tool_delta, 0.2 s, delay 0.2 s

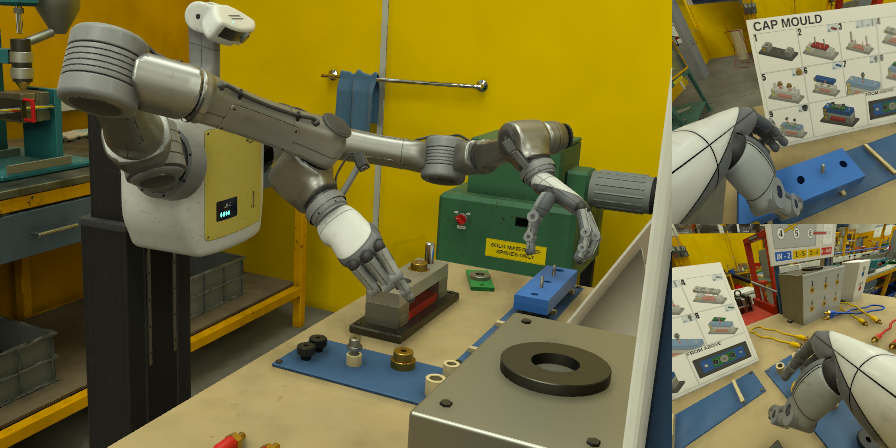R 110 381 1153, 64 77 9, 14 0 -99, 23, tips 14 23 134, 16 78 135, 7 47 80, -11 43 71. L 402 392 1419, -23 89 -41, -87 0 49, 71, tips 12 -7 134, 25 -95 135, 6 -95 135, -12 -95 131. Base. Camera 484, 1 24 97, 100 -3 0

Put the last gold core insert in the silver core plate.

R443564512510501488499t500500500i500499500m500501500r500500500 L500500500500500500499t500501500i500499500m500500500r500500500 B500500500
